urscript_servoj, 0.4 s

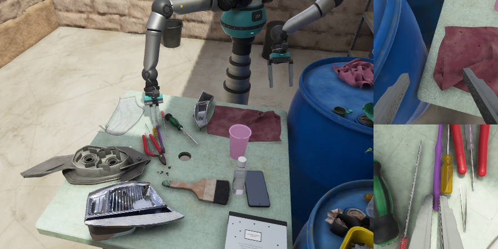R joints 21 98 -97 80 -132 -15 60, 166 -611 15, 42 -14 -90, -31 -95 0, 8. L joints 98 10 -121 123 -144 65 107, 370 -81 159, 55 -28 -78, -45 -89 0, 80. Torso joints 227. Camera 1132 -1059 886, -65 41 -64, 53 85 0
servoj([0.3719, 1.7096, -1.6958, 1.4001, -2.3004, -0.2551, 1.0400]) # right
rq_move(229) # right
servoj([1.7043, 0.1800, -2.1180, 2.1455, -2.5053, 1.1403, 1.8641]) # left
rq_move(1) # left
set_torso([0.227])

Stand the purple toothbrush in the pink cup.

servoj([0.3263, 1.7699, -1.6308, 1.4675, -2.3750, -0.2406, 1.1087]) # right
rq_move(255) # right
